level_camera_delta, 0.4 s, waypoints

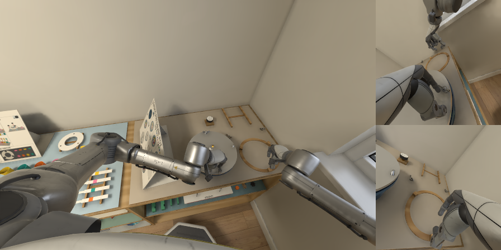R 425 673 338, 0 100 0, 23 0 97, 17, tips 16 28 122, 18 74 123, 7 47 80, -11 43 71. L 134 653 288, 0 100 0, -89 0 -46, 21, tips 14 -23 134, 17 -73 134, 7 -47 80, -11 -43 71. Base. Camera 1629, 0 76 65, 100 0 0

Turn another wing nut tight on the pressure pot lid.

R501500499500500500499t500500500m500500499r500500499 L515500462500489500504t500500500i498493501m500500500r500500500 B500500500
